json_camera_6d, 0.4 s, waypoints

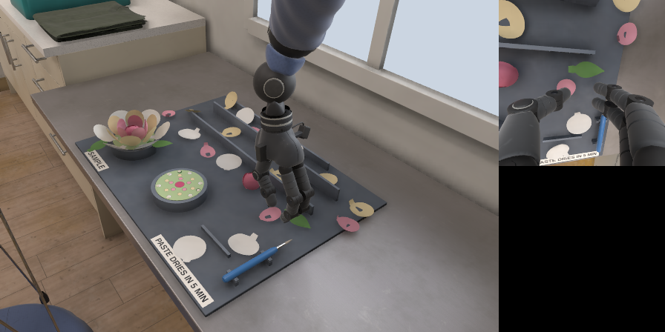R 66 80 857, 8 88 48, 60 34 -72, 38, tips 0 -31 176, 15 29 178, -15 29 178. Base. Camera 634, 3 -80 -60
{"arm": {"position": [0.066, 0.080, 0.857], "rotation": [0.793, -0.346, 0.501, 0.603, 0.336, -0.723], "gripper": 0.038, "thumb": [0.000, -0.031, 0.176], "index": [0.015, 0.029, 0.178], "middle": [-0.015, 0.029, 0.178]}, "base": [0.000, 0.000, 0.000]}

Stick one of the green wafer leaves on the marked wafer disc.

{"arm": {"position": [0.103, 0.077, 0.866], "rotation": [0.792, -0.345, 0.504, 0.611, 0.460, -0.645], "gripper": 0.055, "thumb": [0.000, -0.040, 0.176], "index": [0.015, 0.038, 0.178], "middle": [-0.015, 0.038, 0.178]}, "base": [0.000, 0.000, 0.001]}
